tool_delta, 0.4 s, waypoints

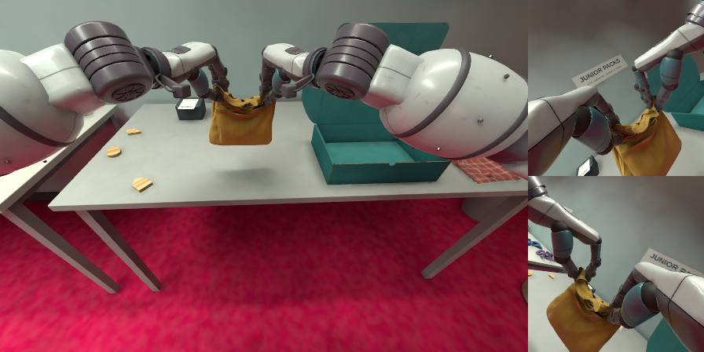R 7 197 538, -29 81 51, -39 -59 71, 0, tips 21 42 155, 29 61 154, 6 63 155. L -114 193 532, 23 80 55, -32 59 -74, 1, tips 22 -48 152, 30 -69 154, 6 -69 154. Base. Head -5 42. Camera 491, 0 67 74, 100 0 0

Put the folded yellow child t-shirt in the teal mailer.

R500499500t504537486i500482492m501490494 L501500500500500500499t503477491i499517493m501507497 B503450500 E500499
